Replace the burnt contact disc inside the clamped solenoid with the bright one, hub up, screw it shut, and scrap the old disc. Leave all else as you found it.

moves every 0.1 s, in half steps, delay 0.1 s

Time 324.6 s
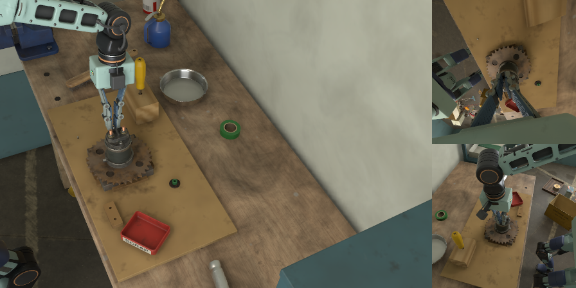C549 R449741475497598481590511543008e389637438

hold
hold
hold
R500496500
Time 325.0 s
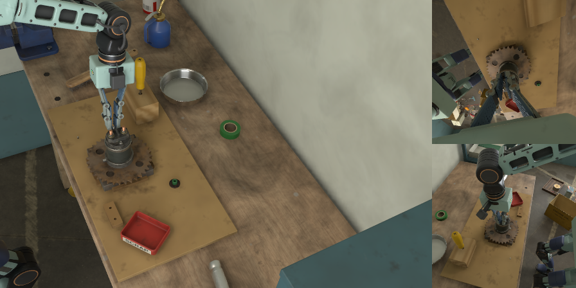C549 R449740475497598481590511543008e389637438

hold
hold
hold
R499496502
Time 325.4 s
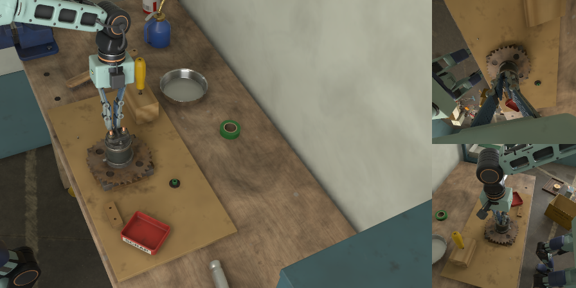C549 R449740475497598481590511543008e388637438

hold
hold
hold
hold
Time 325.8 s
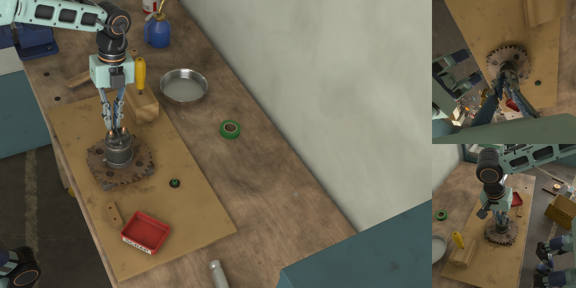C549 R449740475497598481590511543009e389637438

hold
hold
hold
R502498501
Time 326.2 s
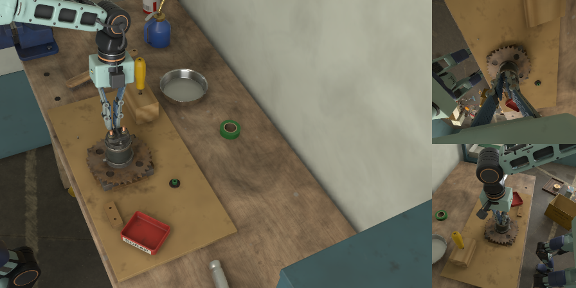C549 R449740475497598481590511543009e388637438

hold
hold
hold
hold
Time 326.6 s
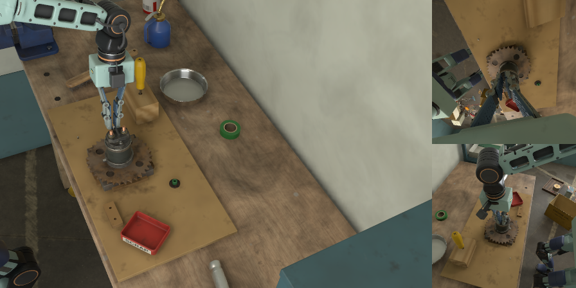C549 R449740475497598481590511543008e389637438

hold
hold
hold
hold
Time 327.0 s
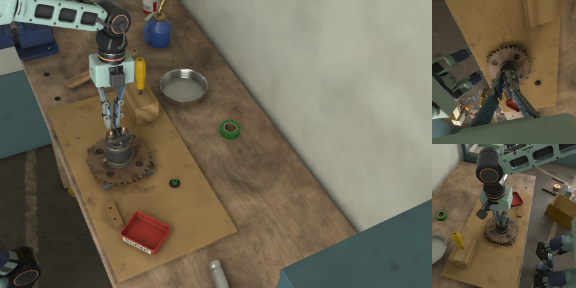C549 R449740475497598481590511543009e389637438

hold
hold
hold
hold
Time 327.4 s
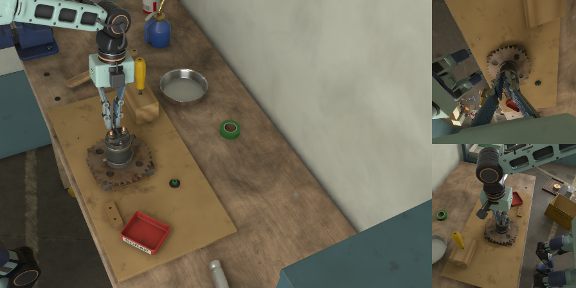C549 R449740475497598481590511543008e389637438

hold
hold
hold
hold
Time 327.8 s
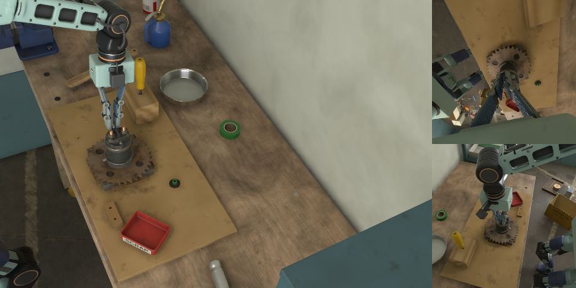C549 R449740475497598481590511542008e389637438

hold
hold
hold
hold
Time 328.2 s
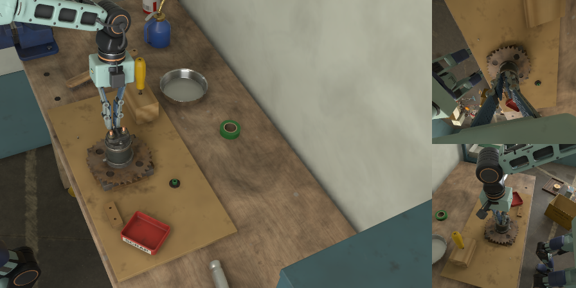C549 R449740475497598481590511542008e389637438

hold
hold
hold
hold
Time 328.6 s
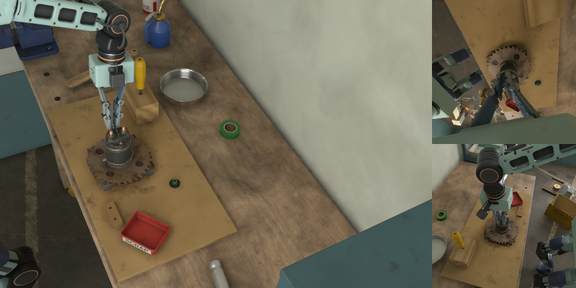C549 R449740475497598481590511542009e389637438

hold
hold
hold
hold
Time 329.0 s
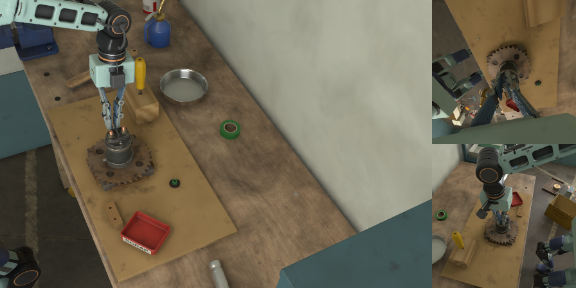C549 R449740475496598481590511542008e389637438

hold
R500500500501498498510
R500500500501498498506
R500500500500500500500
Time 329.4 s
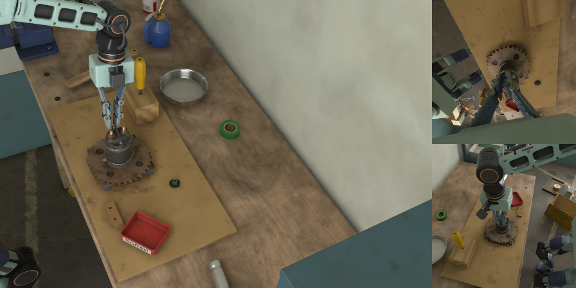C549 R449740475497598481590511543010e388637438

hold
hold
hold
hold
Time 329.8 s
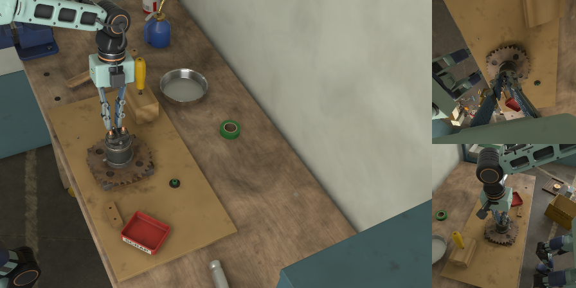C549 R449740475497598481590511543015e388637438

hold
hold
hold
R501502498501498503500
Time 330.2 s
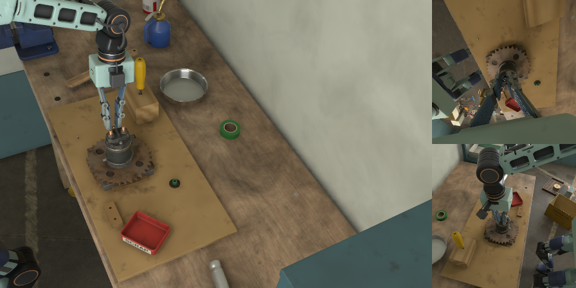C549 R449740475497598481590511543015e388637438

R500506496502496505500
R500506494502494505500
R501506496502496505500
R501504498500498504500
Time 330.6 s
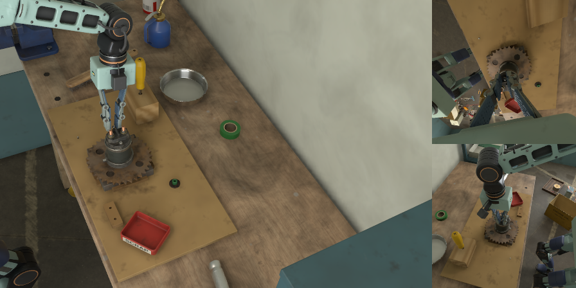C549 R449741474495598482588513546015e389637437

hold
hold
R501500498
hold
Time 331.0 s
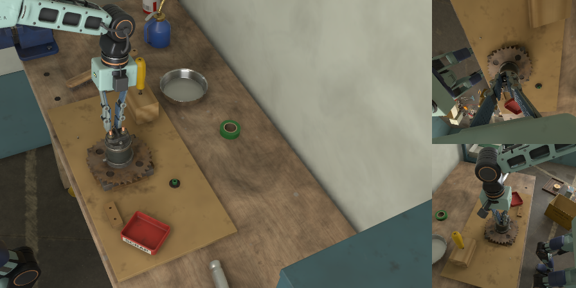C549 R449741474493598482587514546015e390637438

hold
hold
hold
hold
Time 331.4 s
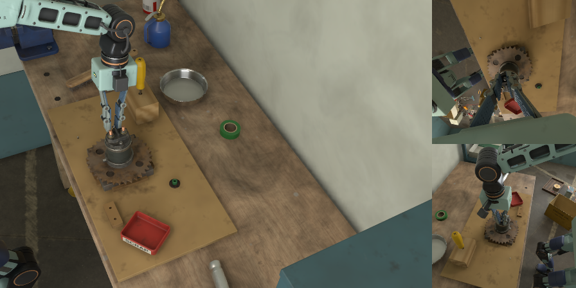C549 R449741474493598483587514546015e390637438

hold
hold
hold
hold
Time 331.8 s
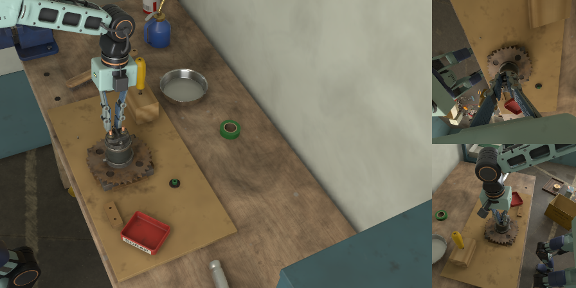C549 R449741474493598483587514546015e390637438

hold
hold
hold
R501500498500500500500
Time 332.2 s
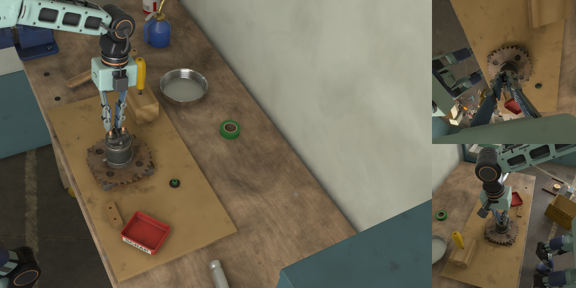C549 R449741474493598483587514546015e390637438

hold
hold
hold
hold
